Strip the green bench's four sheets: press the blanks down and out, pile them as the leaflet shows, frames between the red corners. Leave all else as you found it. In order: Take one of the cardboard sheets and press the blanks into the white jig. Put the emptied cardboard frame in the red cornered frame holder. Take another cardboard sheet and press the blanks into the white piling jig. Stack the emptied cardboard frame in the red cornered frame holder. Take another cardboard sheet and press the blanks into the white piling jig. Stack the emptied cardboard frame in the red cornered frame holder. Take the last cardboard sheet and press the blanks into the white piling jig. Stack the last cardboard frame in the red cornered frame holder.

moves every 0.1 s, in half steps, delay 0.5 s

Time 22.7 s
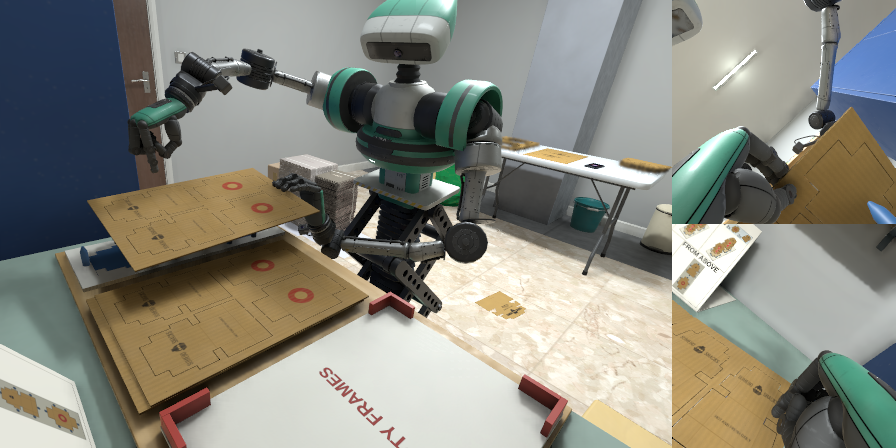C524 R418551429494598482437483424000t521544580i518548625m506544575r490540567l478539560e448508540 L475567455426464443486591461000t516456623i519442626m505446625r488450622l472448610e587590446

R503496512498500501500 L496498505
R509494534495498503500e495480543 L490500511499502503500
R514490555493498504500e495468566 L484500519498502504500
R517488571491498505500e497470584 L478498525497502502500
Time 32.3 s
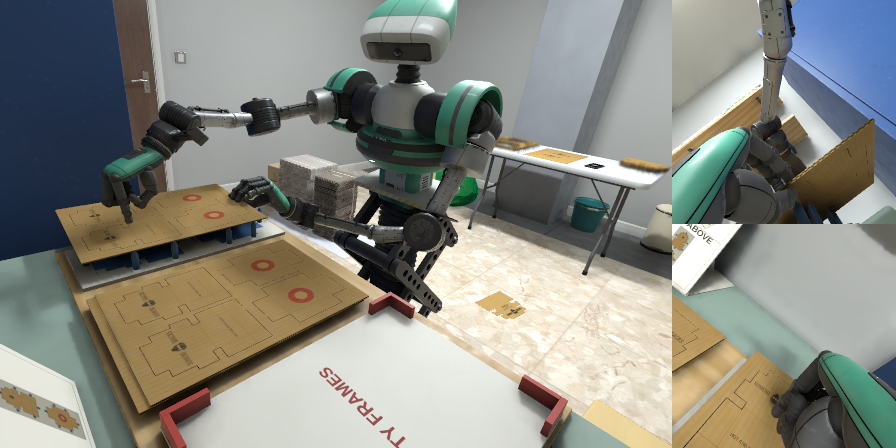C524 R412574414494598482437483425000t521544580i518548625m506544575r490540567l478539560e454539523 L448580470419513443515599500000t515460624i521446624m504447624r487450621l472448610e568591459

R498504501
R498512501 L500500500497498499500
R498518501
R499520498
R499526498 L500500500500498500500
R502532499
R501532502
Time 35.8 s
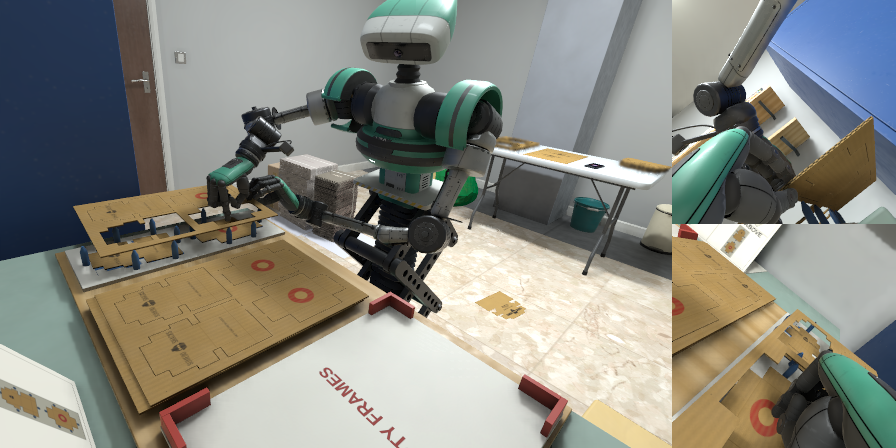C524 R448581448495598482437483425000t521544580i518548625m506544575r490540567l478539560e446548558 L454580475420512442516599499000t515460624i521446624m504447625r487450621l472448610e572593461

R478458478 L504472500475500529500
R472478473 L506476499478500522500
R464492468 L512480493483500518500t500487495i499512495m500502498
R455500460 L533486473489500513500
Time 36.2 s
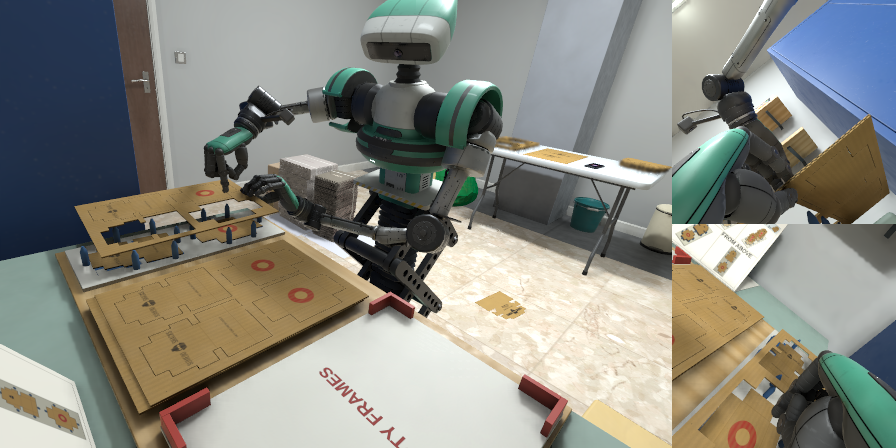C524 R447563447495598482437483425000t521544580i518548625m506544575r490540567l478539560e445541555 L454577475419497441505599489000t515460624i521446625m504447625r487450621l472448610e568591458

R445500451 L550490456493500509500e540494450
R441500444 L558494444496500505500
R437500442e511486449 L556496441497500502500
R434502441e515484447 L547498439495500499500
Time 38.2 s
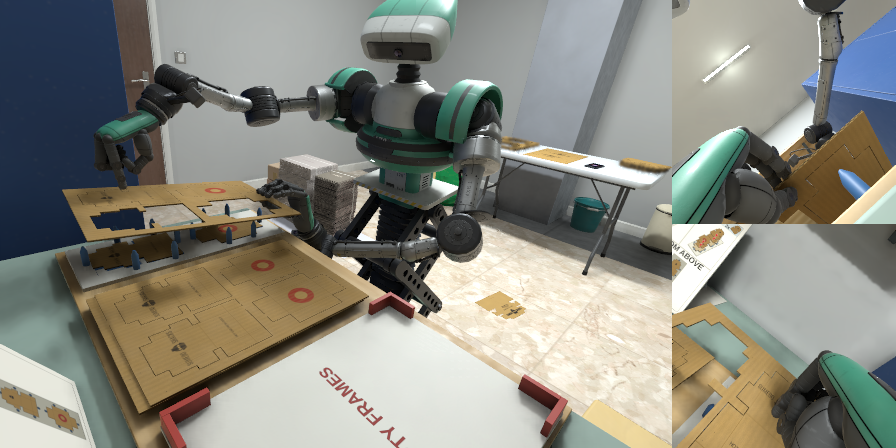C524 R411557414494598482437483425000t521544580i518548625m506544575r490540567l478539560e455532521 L469569447421468447488592463000t515459624i521445625m504447624r487450621l472448610e581583436

R500532500 L500514500513496490500
R500532500 L500516500515498486500
R500532500 L501518502516500481500
R501530502 L501518502518500480500t499488495
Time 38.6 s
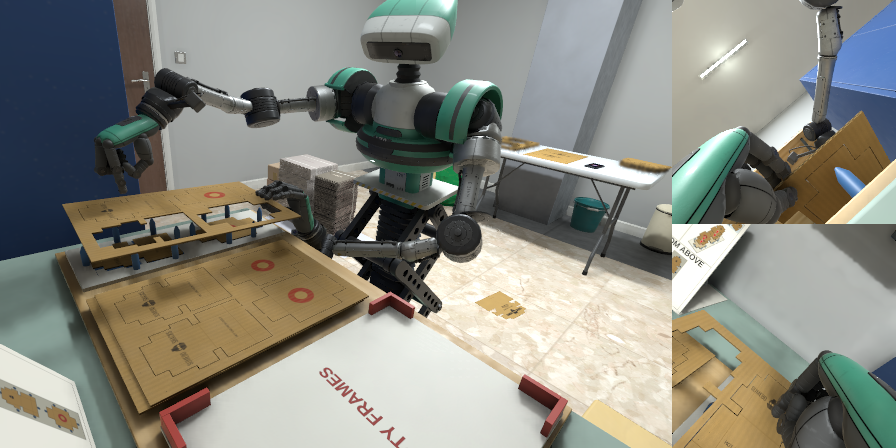C524 R411560414494598482437483425000t521544580i518548625m506544575r490540567l478539560e455533521 L468571447422472445491594466000t515459624i521445625m504446625r487450621l472448610e581584437

R500526500 L502518499520500479500
R500524500 L502516499518500480500
R502520499 L501512502516500484500
R500512500 L501506502510500489500
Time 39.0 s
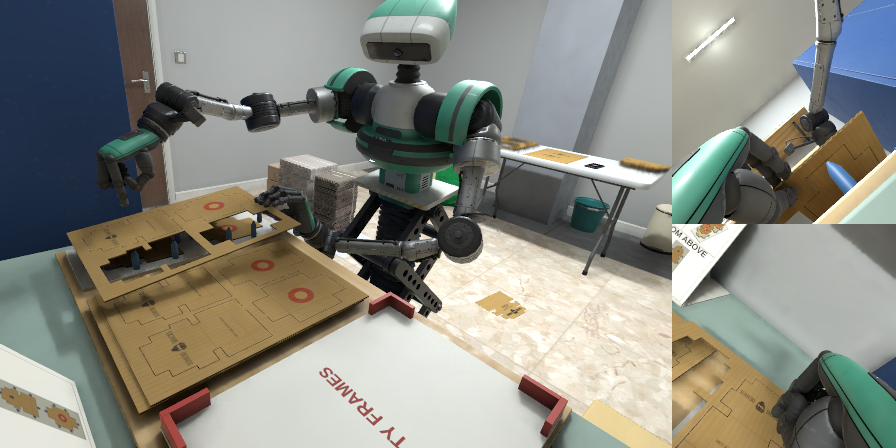C524 R411566414494598482437483425000t521544580i518548625m506544575r490540567l478539560e455536522 L468575447421485441499597476000t515459624i521445625m504446625r487450621l472448610e583585438

R500504500 Lt499486495i500511495r501502499
hold
L500500500
hold
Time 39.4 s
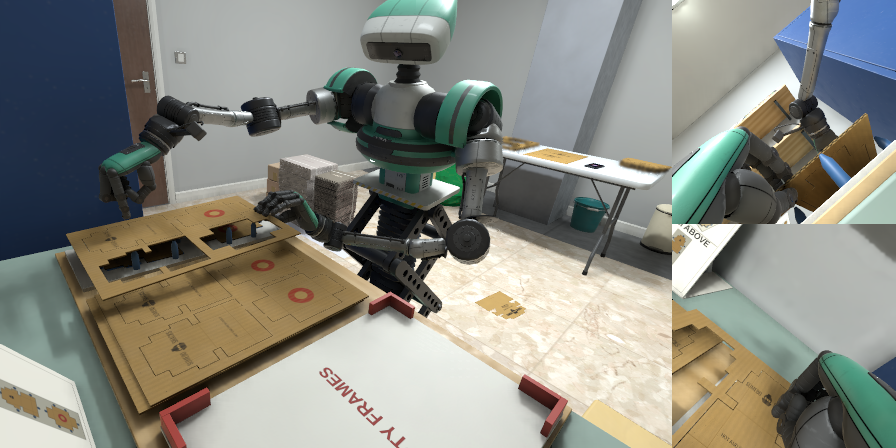C524 R411573414494598482437483425000t521544580i518548625m506544575r490540567l478539560e455539522 L468580447420505440514598490000t515460624i520446625m504447625r488451621l472448610e588586439

R501502502
R501508502500498500500 L500498500502500499500r500501499
R501514502e499502505 L500498500503502501500
R501518502e499502505
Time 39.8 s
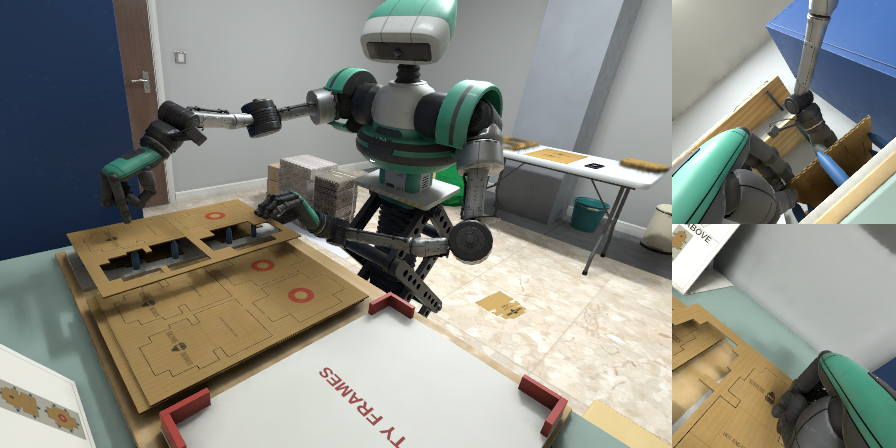C524 R411574414494598482437483425000t521544580i518548625m506544575r490540567l478539560e455540522 L468581447421512440519598494000t515460624i522446625m504447624r488451620l472448610e589587440

R501522502
R503526501
R502530499
R500532500
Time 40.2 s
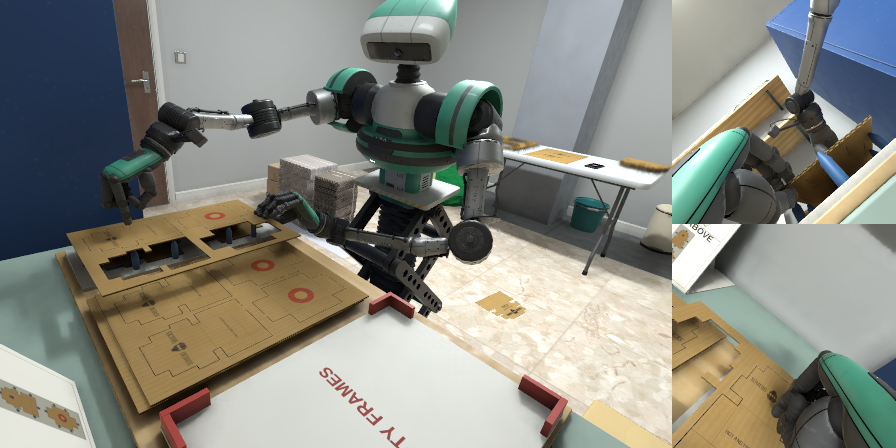C524 R411575414494598482437483424000t521544580i518548625m506544575r490540567l478539560e455540522 L468581447421512441519598495000t515460624i522446625m504447624r488450620l472448610e589587440

R500524500
R500506500498500501500 Lt500486495r500501500
R504480502
R507452508
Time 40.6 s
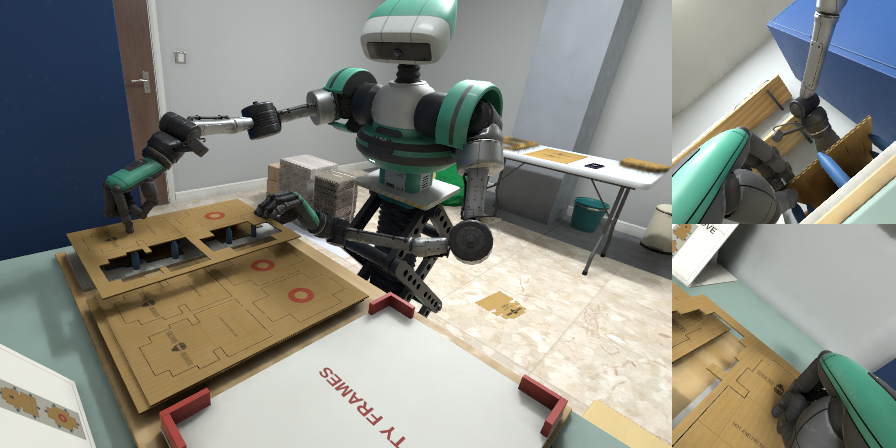C524 R411581414494598482437483424000t521544580i518548625m506544575r490540567l478539560e455542523 L468581447420512441519598495000t515460624i522446625m504447625r488450620l472448610e589587440

R512442512
R516458516
R534480529 L506500506
R555494549502500499500e474510562 L514500512
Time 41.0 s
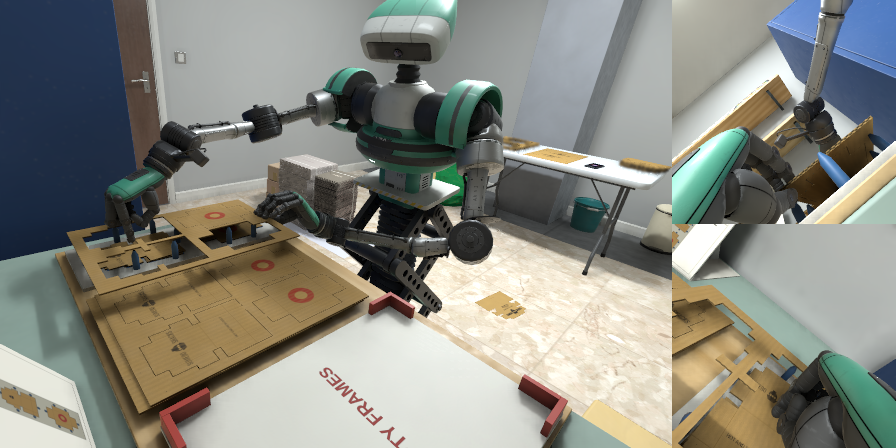C524 R411584414494598482437482424000t521544580i518548625m506544575r490540567l478539560e456544523 L468581447420512441519598495000t515460624i522446625m504447625r488450621l472448610e589587440

R572502566e472514578 L520498518
R582504574e478516581 L520498521e511500498
R586506577e484514578 L519500519
R586504577 L514498512
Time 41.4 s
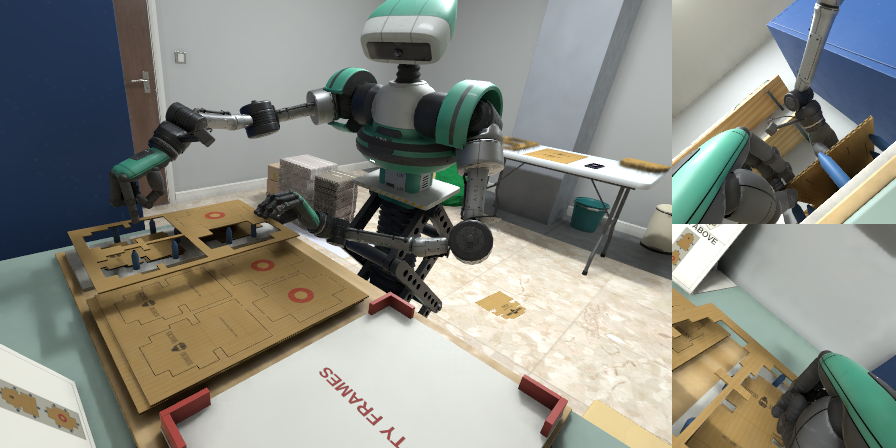C524 R416574418494598481437482424000t521544580i518548625m506544575r490540567l478539560e452542529 L468581447420512441518598495000t515460624i522446625m504447625r488450621l472448610e590587440

R581506573 L510500508
R570506563502498496500
R554512547
R534522529
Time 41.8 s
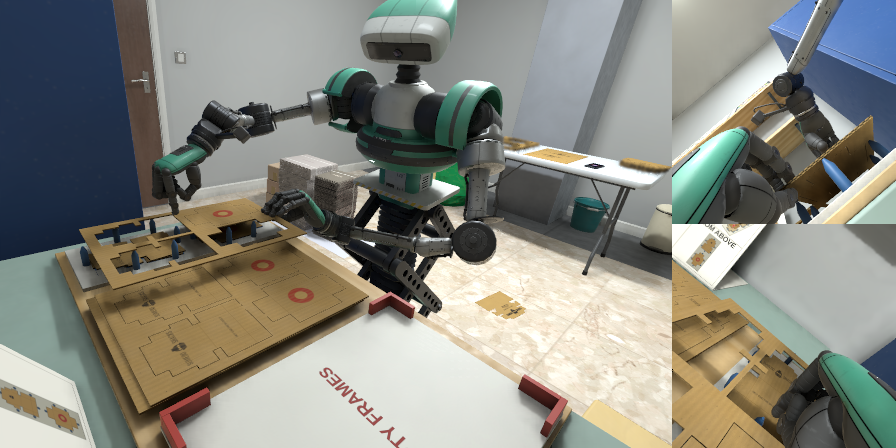C524 R432574433493598481437481425000t521544580i518548625m506544575r490540567l478539560e447545546 L473580451420512441518598495000t515460624i522446625m504447625r488450621l472448610e592587440

R515530514
R505534504
R501534502 L500500500
R500532500
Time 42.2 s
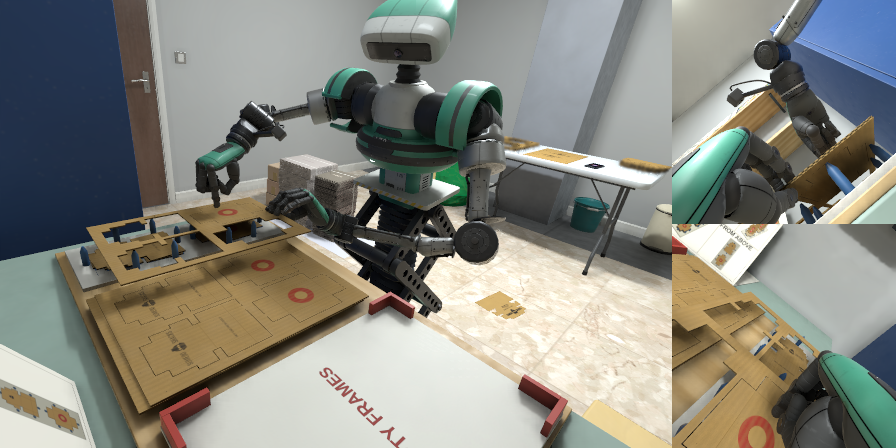C524 R445575445494598481437481424000t521544580i518548625m506544575r490540567l478539560e446547555 L474581452420512441519598495000t515460624i522446625m504447625r488450621l472448610e593587440

R500516500e500498500
R500490500
R500456500
R500424500 L500498500499500503500
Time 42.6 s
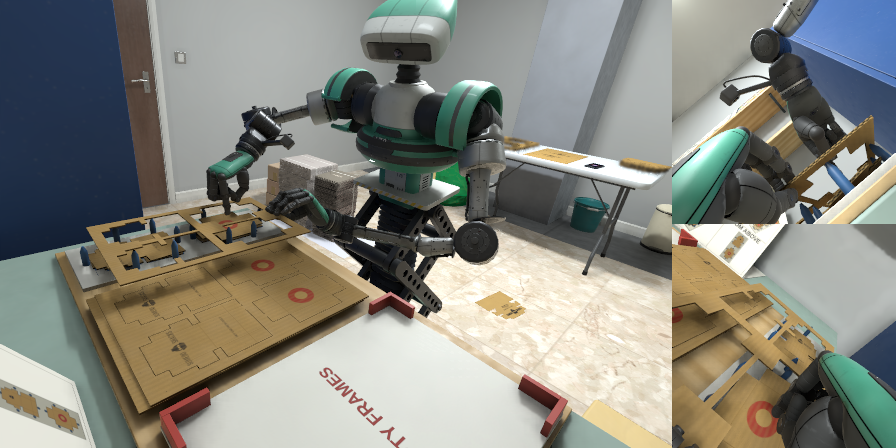C524 R448581448494598482437482424000t521544580i518548625m506544575r490540567l478539560e447549559 L474581452420512441519598495000t515460624i522446625m504447625r488450621l472448610e593587440

R500424500 L500496500
R502460499
hold
R500500500
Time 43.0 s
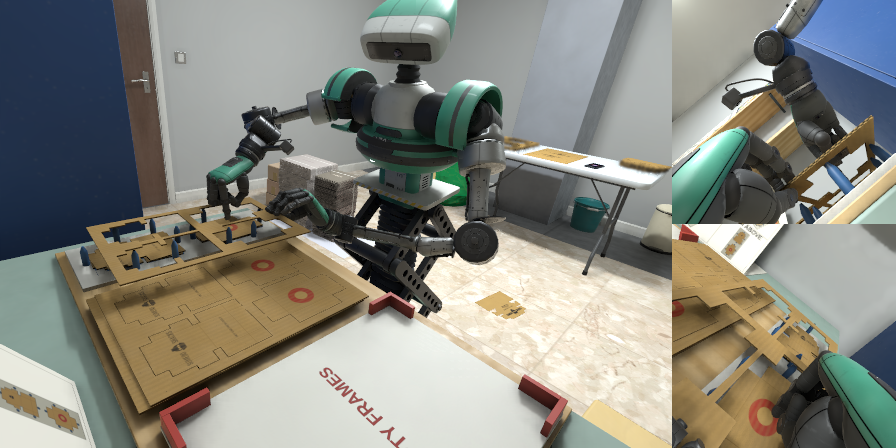C524 R448582448494598482437482424000t521544580i518548625m506544575r490540567l478539560e447549560 L474581452420512441519598495000t515460624i522446625m504447625r488450621l472448610e593587440

hold
R497482499 L503492501494500506500
R492454495 L505480501486500515500
R486436488 L505472501478500522500
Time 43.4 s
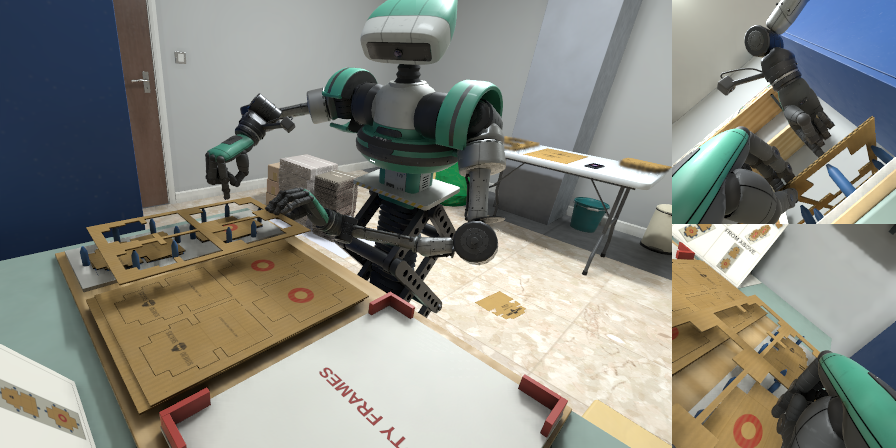C524 R448571448495598482437483424000t521544580i518548625m506544575r490540567l478539560e446545558 L474580452420511441517598495000t515460624i522446625m504447625r488450621l472448610e593587440

R481438481 L505468501474502527500
R476450479e496474474 L506470499478502525500
R469462479e498478480 L508476498484500519500
R461474481e500484484 L515486486490500511500
R453478484 L529492466
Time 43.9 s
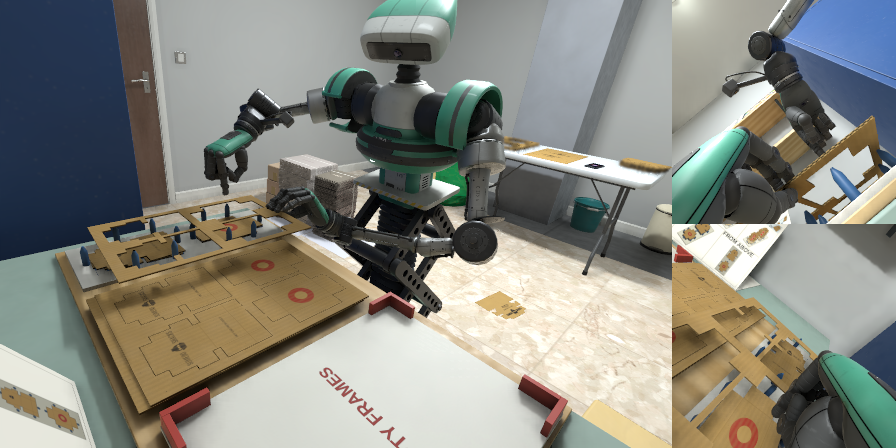C524 R448566448495598482437482424000t521544580i518548625m506544575r490540567l478539560e445544557 L474578452420504441512599490000t515460624i522447625m504447625r488449621l472448610e592587440

R446484488 L545498447e543476467
R443484490499502503500 L558500430e556466462
R444488492 L563498422e562462463
R450490495 L566498423e563460469
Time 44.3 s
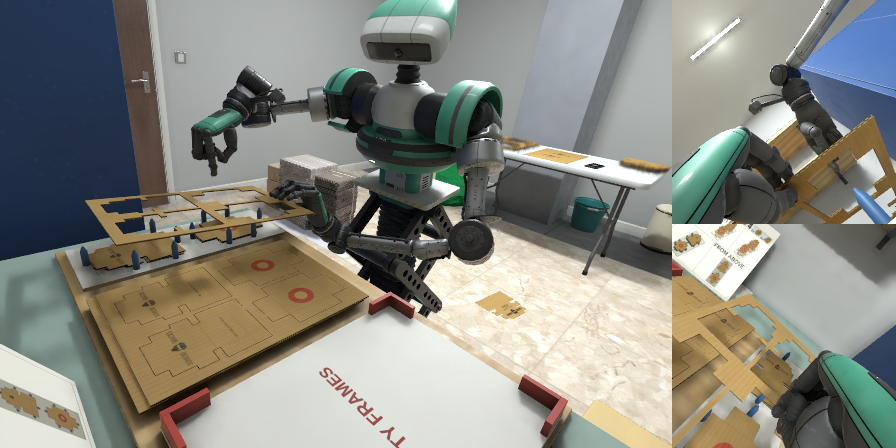C524 R443556443495598482437483424000t521544580i518548625m506544575r490540567l478539560e445539551 L476571452421481442495597475000t515460624i522446625m504447625r488449621l472448610e589586438

R464494498 L568500422e561458473
R480492498 L570500418e560452476
R492496498 L571500416e558450479
L572500415t500486495r501504498e553450484
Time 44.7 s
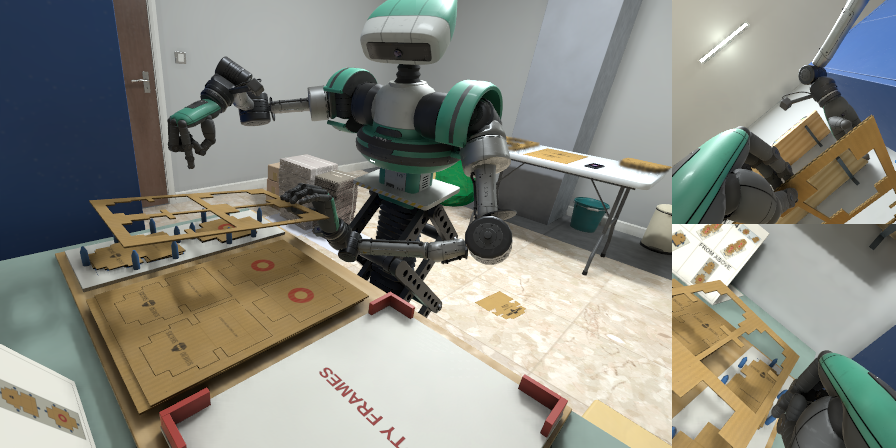C524 R430551440494598482437483424000t521544580i518548625m506544575r490540567l478539560e445536549 L486570439421479443494596473000t515460624i522446625m504447625r488449621l472448610e601578430

L572502415e549450489
L572500415500498500500e544452492
L571500416e540454492
L571502416502498499500
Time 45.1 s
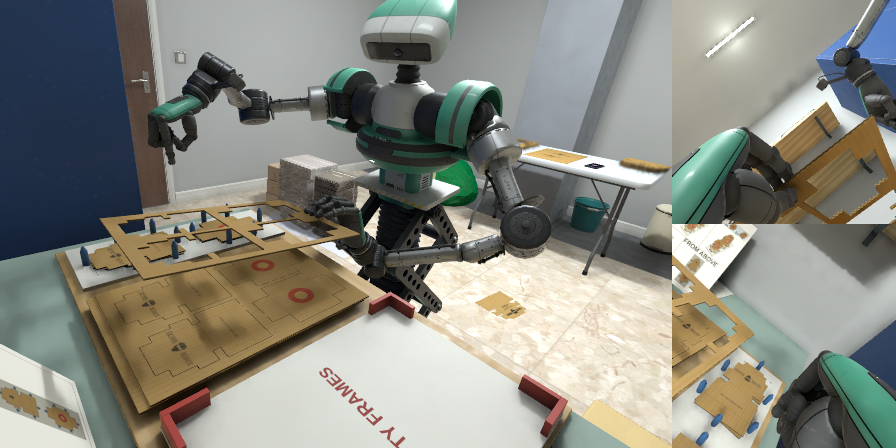C524 R423551440494598482437483424000t521544580i518548625m506544575r490540567l478539560e445536548 L499571425421479443494596473000t515460624i522446625m504447625r488449621l472448610e612571425

L572502415
L572502415
L571500416502500499500
L568500419
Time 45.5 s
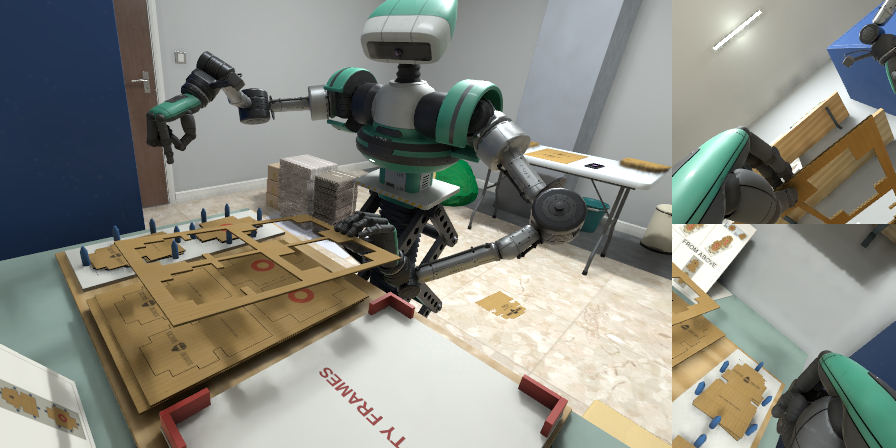C524 R423550439494598482437482424000t521544580i518548625m506544575r490540567l478539560e445536548 L517571404421479443494596473000t515460624i522446625m504447625r488449621l472448610e625557422

L564502424502498499500
L557502431502498499500
L552500439503498498500
L549498442504498495500
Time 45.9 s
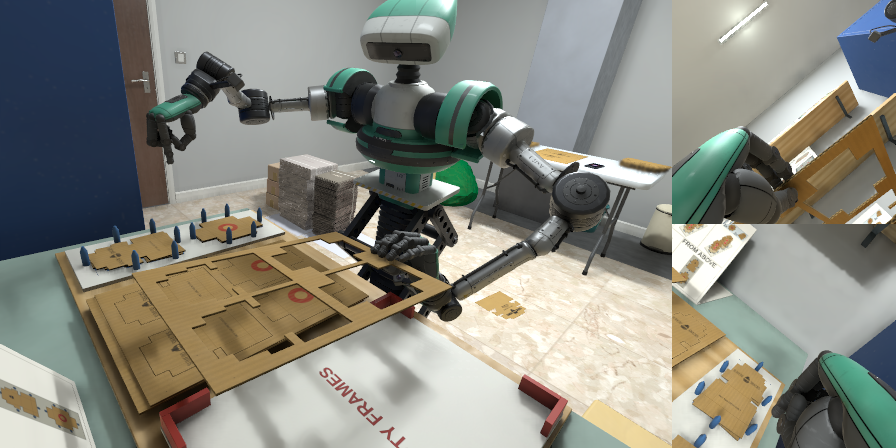C524 R423550439494598482437482424000t521544580i518548625m506544575r490540567l478539560e445536548 L530572387421480443495596474000t515460624i522446625m504447625r488449621l472448610e630551422

L545498450504498495500
L535498461504500495500
L521500473
L509498488
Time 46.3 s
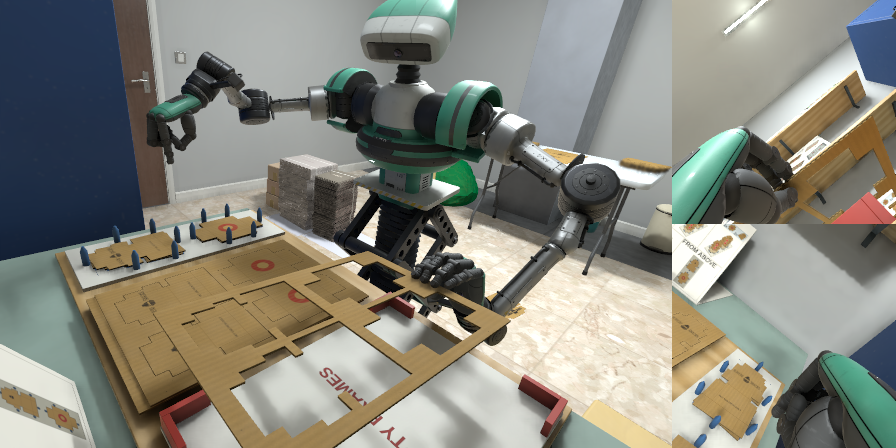C524 R423550439494598482437482424000t521544580i518548625m506544575r490540567l478539560e445536548 L544572371420482443496597475000t515460624i522446625m504447625r488449621l472448610e632547422

hold
L500498500500498500500
L501500502
hold
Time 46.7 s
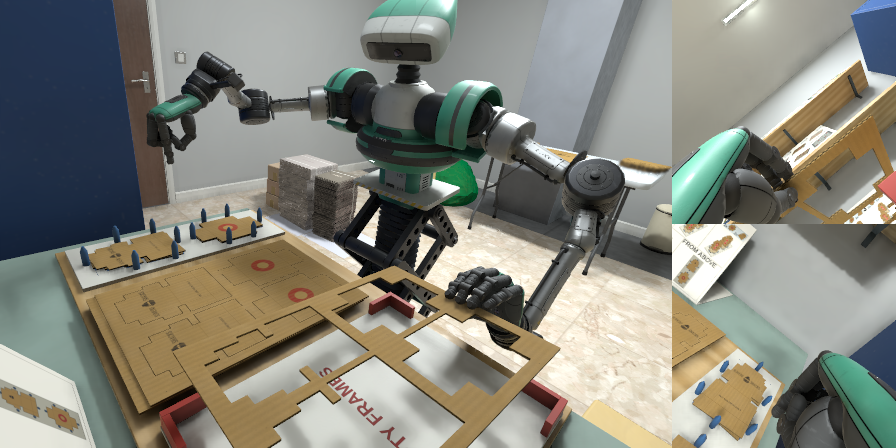C524 R423550439494598482437482424000t521544580i518548625m506544575r490540567l478539560e445536548 L554572359420487442500598478000t515460624i522446625m504447625r488449621l472448610e634545422

L500504500506498499500
L498508501514498496500
L498512501523496491500
L498514501528494488500
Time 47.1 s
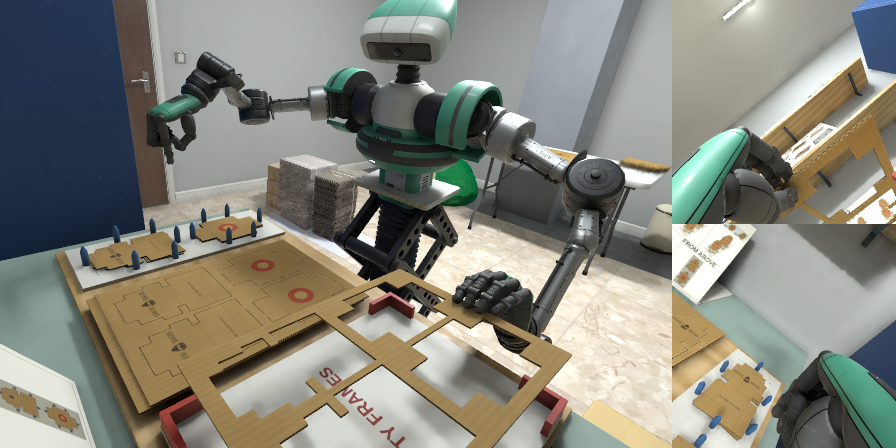C524 R423550439494598482437482424000t521544580i518548625m506544575r490540567l478539560e445536548 L554572358420487442500598478000t515460624i522446625m504447625r488449621l472448610e634545422

L500516500528496485500
L500516500526496482500
L500516500525498480500
L498516501523498479500
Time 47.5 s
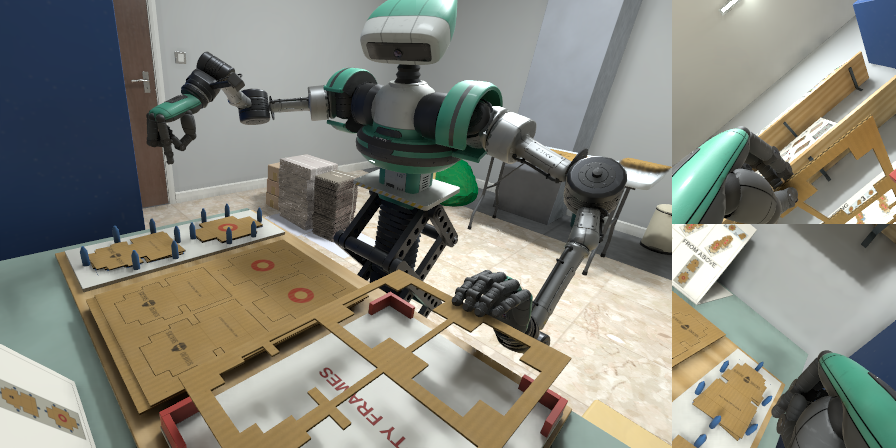C524 R423550439494598482437482424000t521544580i518548625m506544575r490540567l478539560e445536548 L554573358420491440501599483000t515460624i522446625m504447625r488449621l472448610e635543422

L497516499522500478500
L496514498521500476500t501485494i498511495r500502499
L498510497522500475500
L499508498522500475500
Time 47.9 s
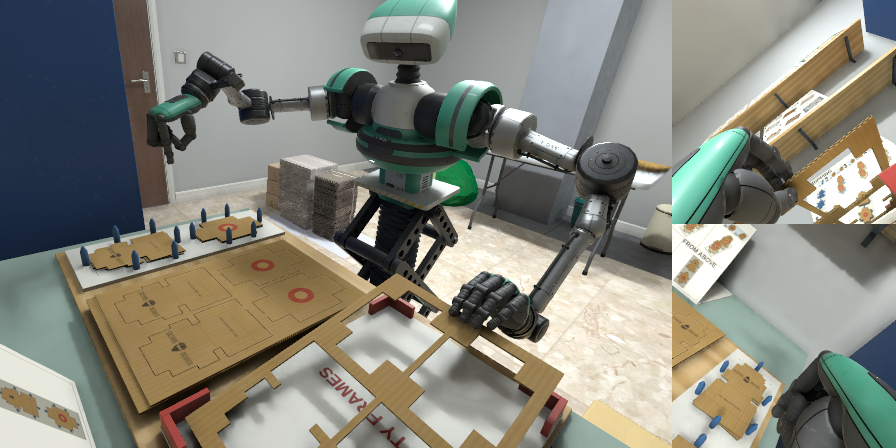C524 R423550439494598482437482424000t521544580i518548625m506544575r490540567l478539560e445536548 L554578358423515438514599506000t515460624i522446625m504447625r488449621l472448610e639534424

L499506498521500476500
L499506498522500475500
L498504497524500474500i500509496m500501500e514472515
L496504498525500476500
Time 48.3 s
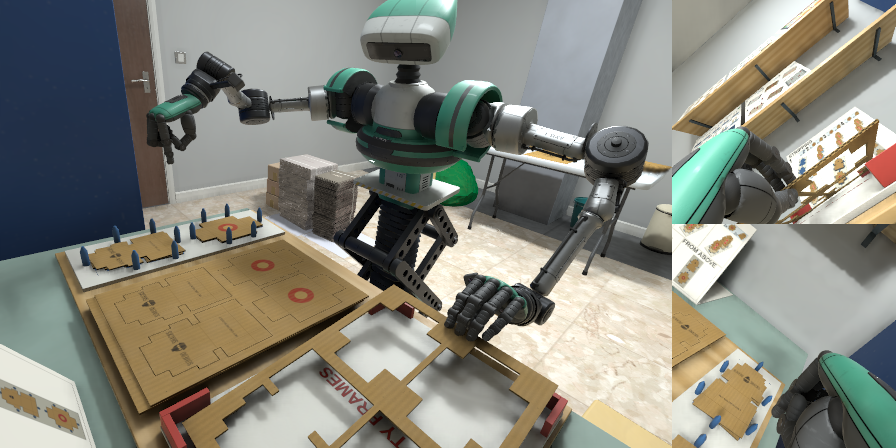C524 R423550439494598482437482424000t521544580i518548625m506544575r490540567l478539560e445536548 L554583358428538442531593522000t515461624i521447624m504447625r488449621l472448610e642527426

L497502499522500478500
L500506500518500480500t502478492i500507497m500501500r500501500
R500500500 L499502498513500487500
hold
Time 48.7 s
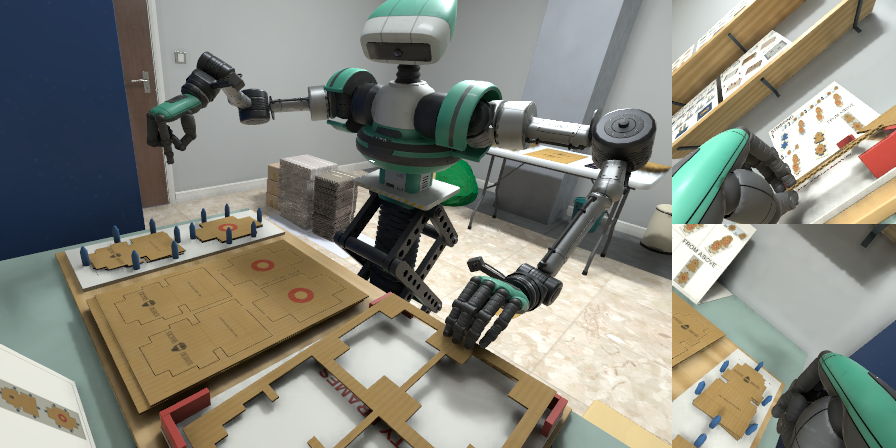C524 R423550439494598482437482424000t521544580i518548625m506544575r490540567l478539560e445536548 L554585358435556448545583534001t515463625i520447624m504446625r488449621l472448610e643521427

hold
hold
Lt501487497i499503499m500501500r500501500
L498498501t500501500i500501500m500501500r500501500
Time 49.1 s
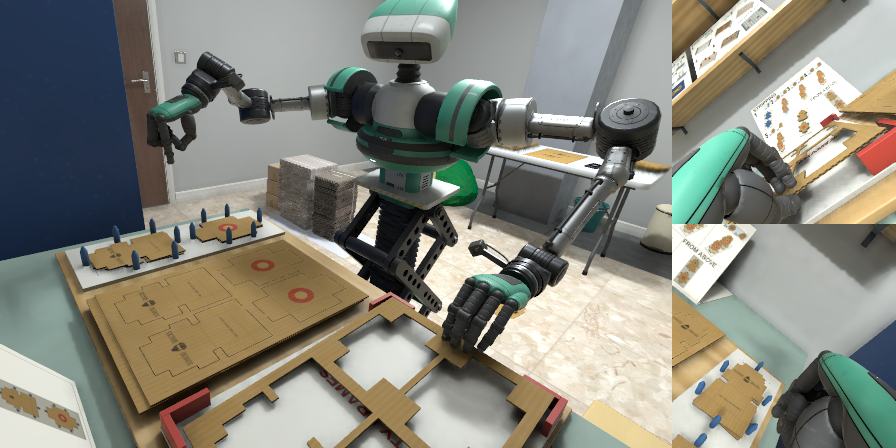C524 R423550439494598482437482424000t521544580i518548625m506544575r490540567l478539560e445535548 L553586357446573458557568545007t515468626i521448624m504444625r488449621l472448610e645517429

L498496501i500499500m500499500r500499500l500499500
L500494500t500501500i500498500m500498500r500498500l500498500
L500494500502502499500t500501500i500497500m500497500r500497500l500497500
L504494502499504498500t500502499i500497500m500496500r500496500l500496500
L510494508496506500500t500503499i500496500r500496500l500496500
L515494514492508502500i500498500m500498500
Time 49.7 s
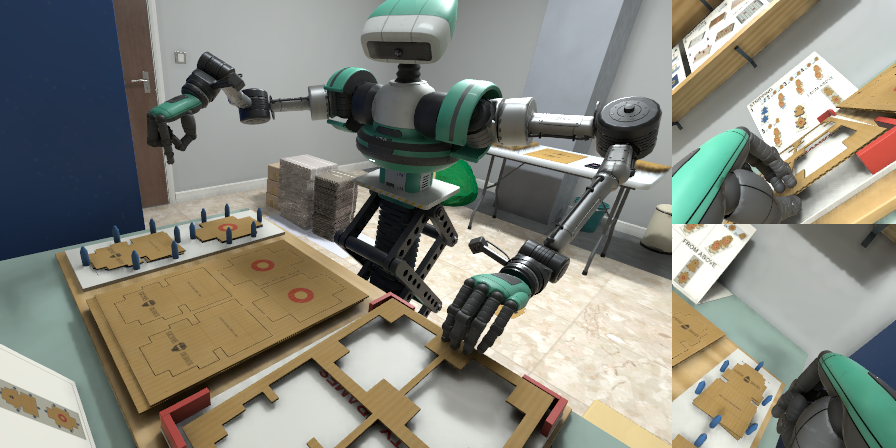C524 R423550439494598482437482424000t521544580i518548625m506544575r490540567l478539560e445535548 L553586358447574459558567547009t515469626i521447624m504444625r487448621l472448610e645516430

L520492518491506505500
L521492523492504510500r500497500l500497500
L519494531491498517500t500498500i500498501m500499500r500495500l500494500
L514494538488494523500t500496499i500497501
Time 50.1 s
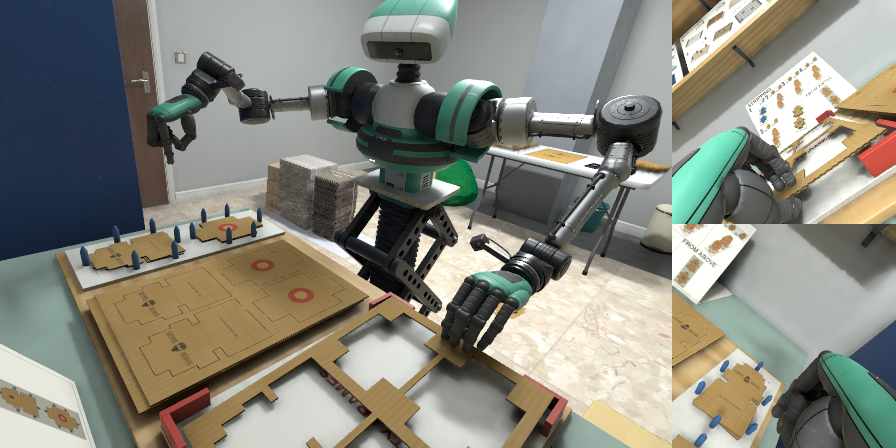C524 R423550439494598482437482424000t521544580i518548625m506544575r490540567l478539560e445535548 L554585358447575460559566546014t515471626i521444624m504441625r488445621l472444609e646516430

L503496540488494523500i500497501
L490498541489496521500t500497499
L466504553489500516500t500498500
L446506565489500513500
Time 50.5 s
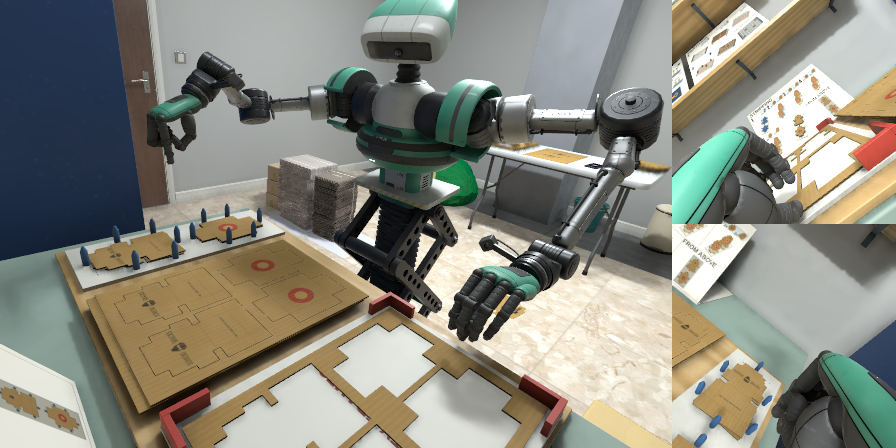C524 R423550439494598482437482424000t521544580i518548625m506544575r490540567l478539560e445535548 L557584361443570458558571539018t515473625i521442624m504439625r487442621l472441609e647512432

L432506578492500510500
L428506583492500507500
L427506584
L424506583
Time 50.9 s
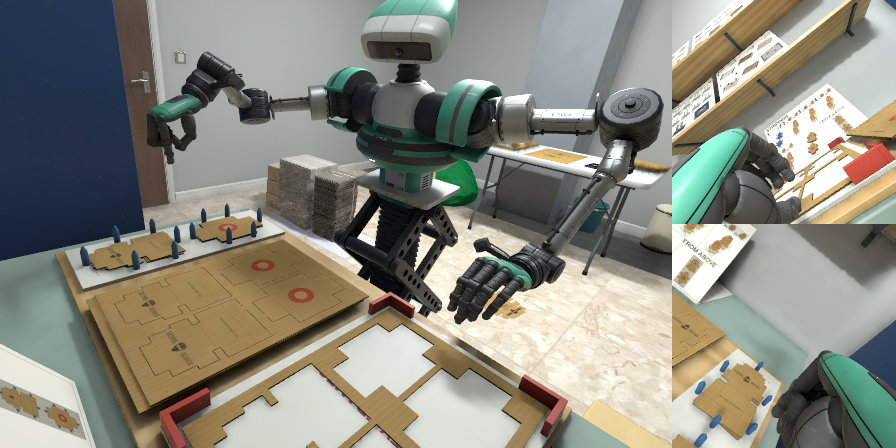C524 R423550439494598482437482424000t521544580i518548625m506544575r490540567l478539560e445535548 L558582370434556450544583535016t515470624i521439625m504438625r487438621l472436610e647513432

L423506581
L422508580502502499500
L423508577
L426508570502500499500
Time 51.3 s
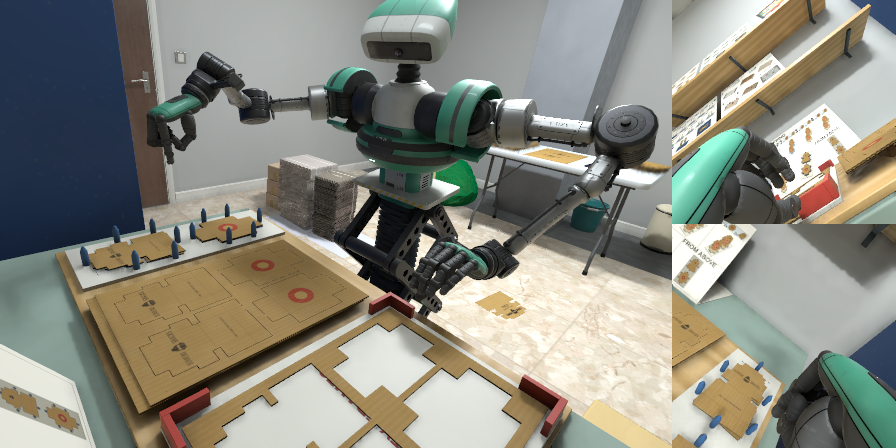C524 R423550439494598482437482424000t521544580i518548625m506544575r490540567l478539560e445535548 L543583387430547446537588529015t515468624i521439625m504438625r487438621l472436610e644524427

L440506555502500499500
L454506537501502497500
L463506520502502496500
L468506510
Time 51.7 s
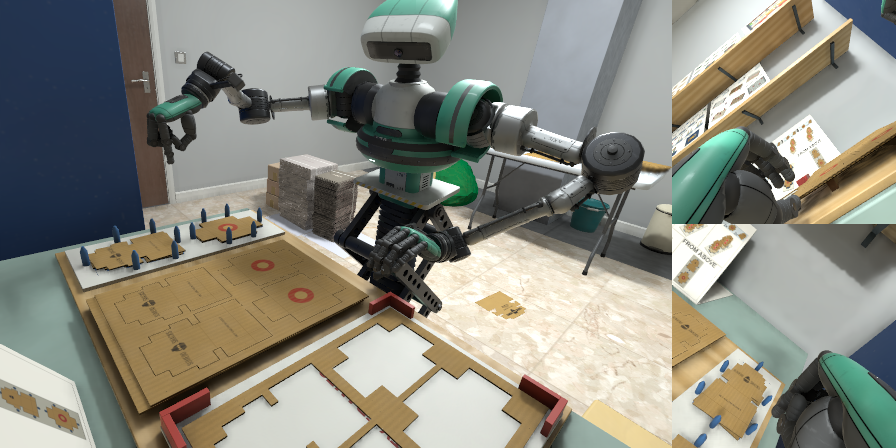C524 R423550439494598482437482424000t521544580i518548625m506544575r490540567l478539560e445535548 L526585405430548447538588529015t515468624i521439625m504438625r487438621l472436610e637539423

L474504504503500498500
L480502502503500498500
L489500502
hold
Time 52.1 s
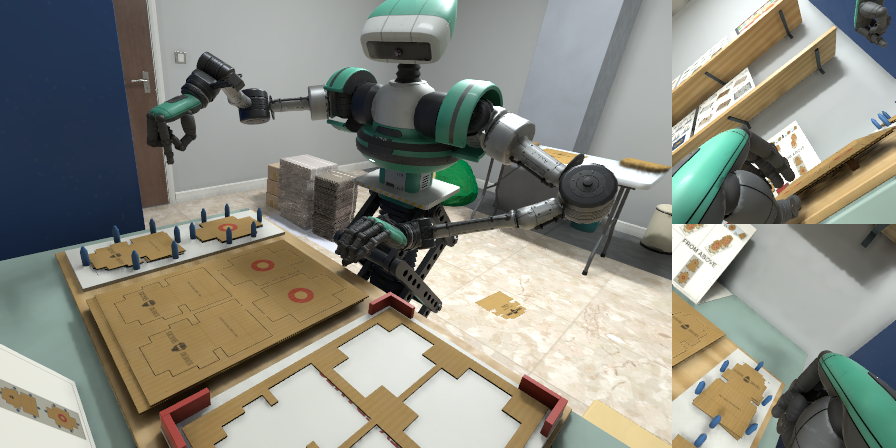C524 R423550439494598482437482424000t521544580i518548625m506544575r490540567l478539560e445535548 L515586415430549447538587530015t515468624i521439625m504438625r487438621l472436610e631549422

hold
L492502491498500501500
L481504481497498502500
L477502481
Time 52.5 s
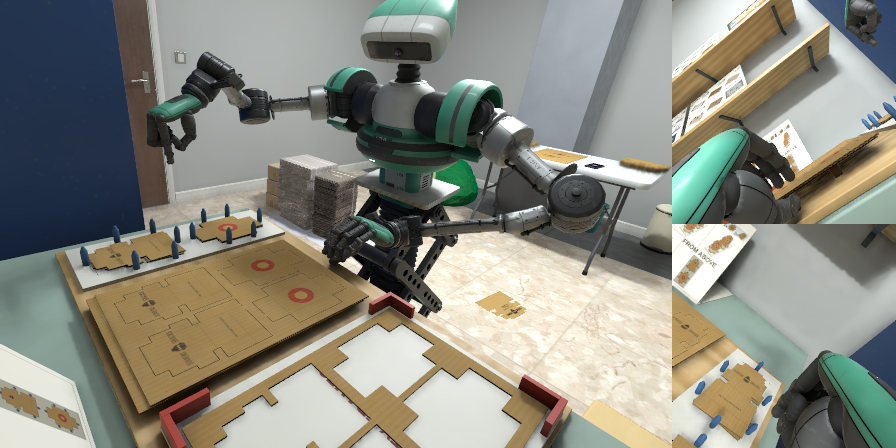C524 R423550439494598482437482424000t521544580i518548625m506544575r490540567l478539560e445535548 L508587416431551449540586532015t515468624i521439625m504438625r487438621l472436610e627553422

L480500482
L485498486
L488498488e489498493
hold
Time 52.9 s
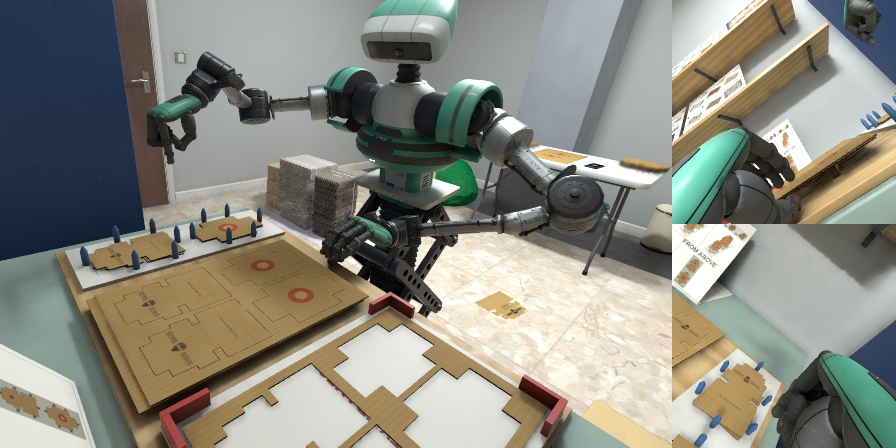C524 R423550439494598482437482424000t521544580i518548625m506544575r490540567l478539560e445535548 L508587416431551448540586531015t515468624i521439625m504438625r487438621l472436610e626554421

hold
L500500500
hold
Lt500497500i500502500m500502500r500502500l500504500
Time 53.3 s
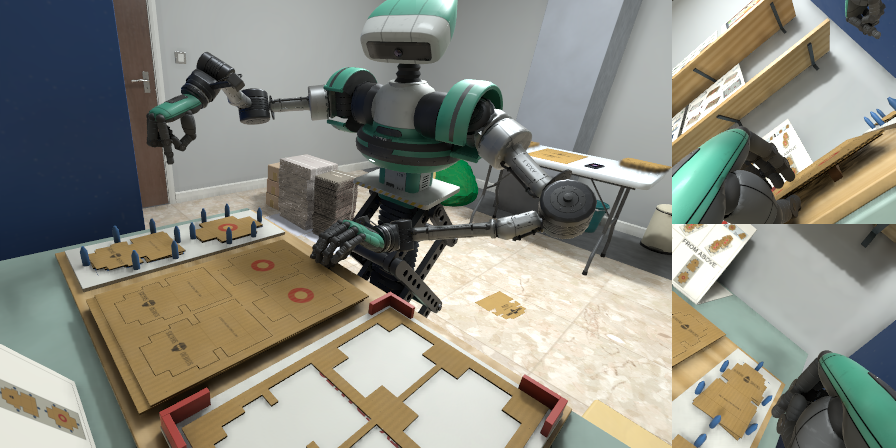C524 R423550439494598482437482424000t521544580i518548625m506544575r490540567l478539560e445535548 L503588411431550447539587531015t515468624i521439625m504438625r487438621l472436610e623556420

L498498501t500495500i500504500m500505500r500505500l500506500
L498496501t500495500i500505500l500506500
Lt500495500i500505500m500505500r500505500l500506500
L501498502t500495500i500505500m500505500r500505500l500506500
L507500508t500497500i500505500m500505500r500505500
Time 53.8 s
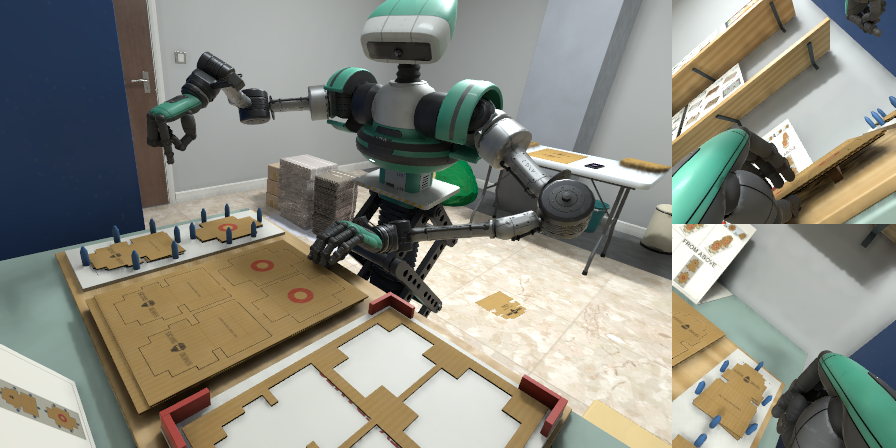C524 R423550439494598482437482424000t521544580i518548625m506544575r490540567l478539560e445535548 L502588411431550447539587531014t515468624i521439625m504439625r487438621l472437610e622556420

L513500511t500498499i500501500m500501500r500506500l500503500
L514500512t500493497i500502498m500500499
L513500513t501488496i500504498m500501499
L508500509t501486496i499505498m500502499
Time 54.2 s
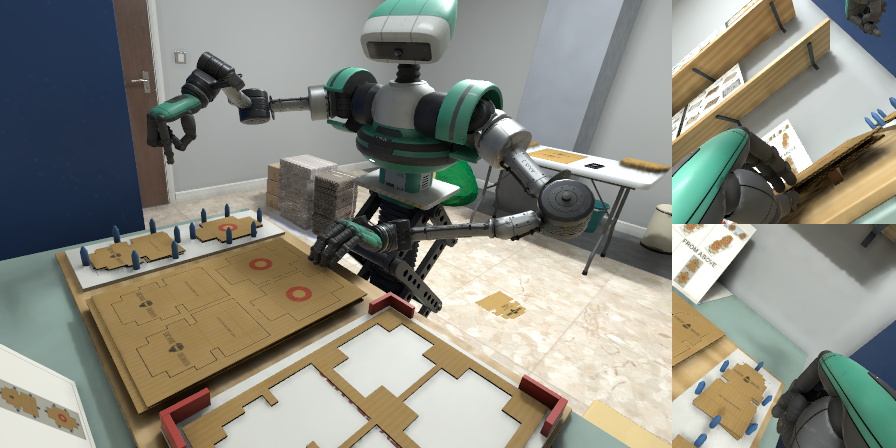C524 R423550439494598482437482424000t521544580i518548625m506544575r490540567l478539560e445535548 L502587411431550447539587531003t515463625i521445626m504445625r487445622l472445610e622556420

Lt501487496r501503499
Li499506498m501503498
hold
Lt501491497i500505498m500502499r500503499
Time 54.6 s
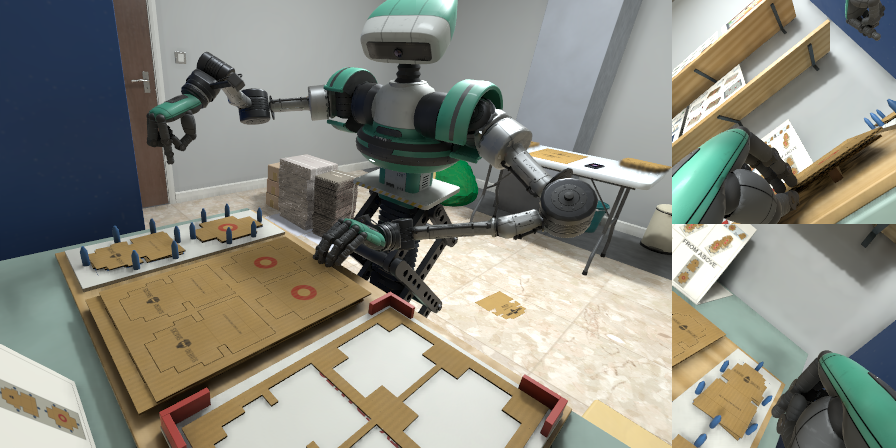C524 R423550439494598482437482424000t521544580i518548625m506544575r490540567l478539560e445535548 L505587413431550447539587531002t515463625i521446625m504445625r487449622l472448610e624555420

Lt500497499i500501499m499500500r500501500
Lt500501500i500499500m499499501r500499500l500499500
Lt500501500i500498500m500498500r500498500l500498500
Lt500501500i500498500m500497500r500497500l500497500
Lt500502500i500497500m500497500r500497500l500497500
Lt500505499i500494500m500494500r500493500l500494500
Lr500493499l500490500
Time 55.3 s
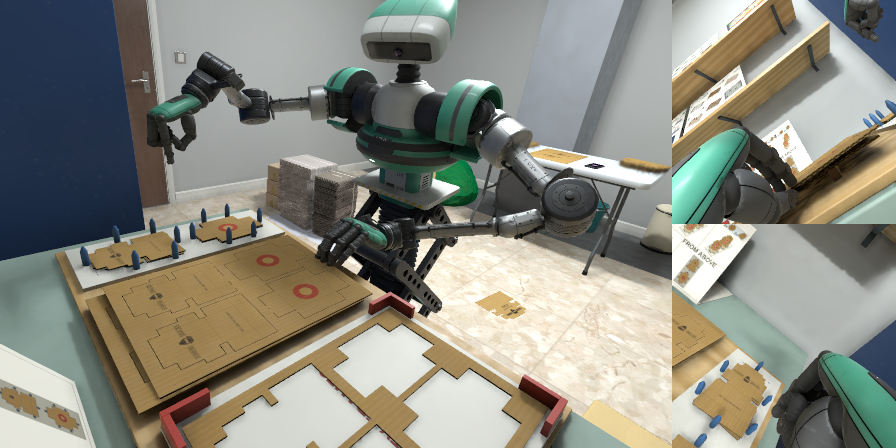C524 R423550439494598482437482424000t521544580i518548625m506544575r490540567l478539560e445535548 L505587414431550447539587531002t515463625i521445625m503445625r487449623l472448610e624555421

Lt500502500r500493499
Lr500497500
hold
L498502497
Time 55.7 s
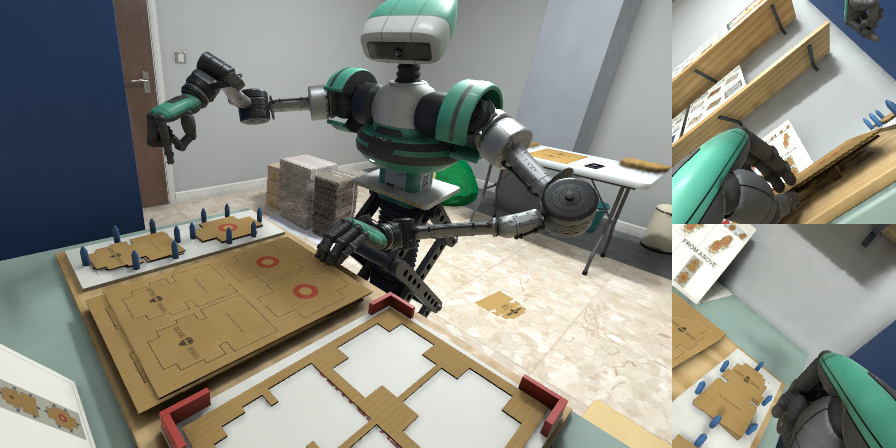C524 R423550439494598482437482424000t521544580i518548625m506544575r490540567l478539560e445535548 L505587414431550447539587531008t515465625i521442625m503442625r487445623l472445610e624555421

L496502493
L488500488
L483500487
L487500494
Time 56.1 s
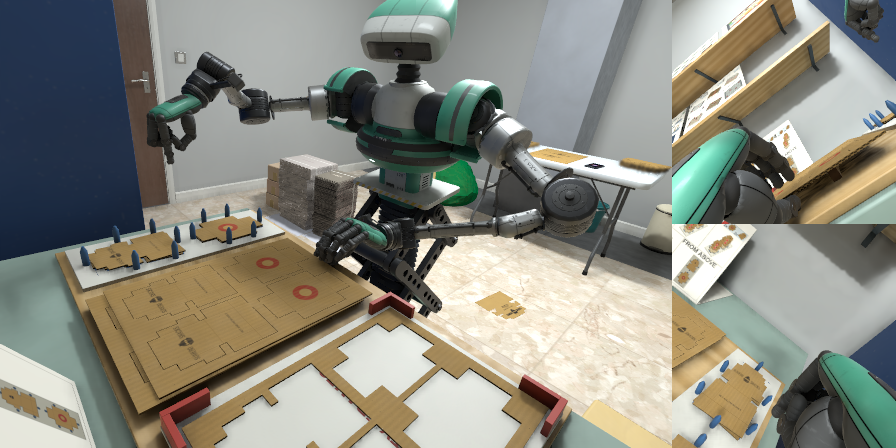C524 R423550439494598482437482424000t521544580i518548625m506544575r490540567l478539560e445535548 L505587414431550447539587531015t515468625i521438625m503438625r487438622l472436610e624555421

L496498498
hold
hold
L497498499t500496499i500502500m501502500r500504499l501504500
